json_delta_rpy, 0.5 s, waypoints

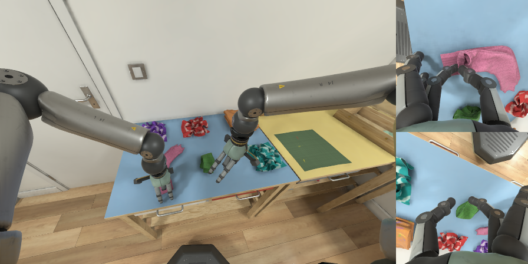R 451 -155 925, 0 0 -100, -59 81 0, 24, tips 0 -22 145, 23 102 129, 0 20 147, -23 102 129. L 430 151 821, 20 8 -98, 94 26 21, 0, tips 0 1 143, 23 -78 145, 0 -12 150, -23 -77 145. Base. Camera 138 -2 1414, 73 -2 -69, -3 -100 0

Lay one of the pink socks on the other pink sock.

{"right": {"position": {"x": 0.2, "y": 0.4, "z": 0.0}, "thumb": {"thumb_x": 0.0, "thumb_y": -0.2, "thumb_z": 0.0}, "index": {"index_x": 0.0, "index_y": 0.1, "index_z": 0.0}, "middle": {"middle_x": 0.0, "middle_y": 0.4, "middle_z": -0.5}, "ring": {"ring_x": 0.0, "ring_y": 0.3, "ring_z": -0.7}}, "left": {"position": {"x": -4.7, "y": -3.1, "z": -6.7}, "rotation": {"roll": -3.3, "pitch": 6.4, "yaw": 1.5}, "thumb": {"thumb_x": 0.0, "thumb_y": -28.0, "thumb_z": -19.8}, "middle": {"middle_x": 0.0, "middle_y": 50.6, "middle_z": -39.4}, "ring": {"ring_x": 0.0, "ring_y": 0.1, "ring_z": 0.0}}}
